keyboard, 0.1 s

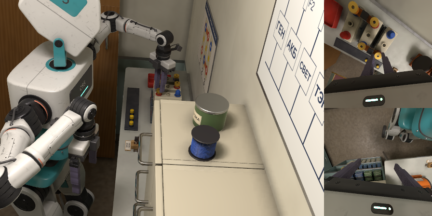R -158 965 937, 0 100 0, 23 0 97, 128. L 87 1065 1623, 0 100 0, 67 0 -74, 26. Base. Camera 1253, 5 59 81, 100 -9 0

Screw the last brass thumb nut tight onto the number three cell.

L> e12 x8
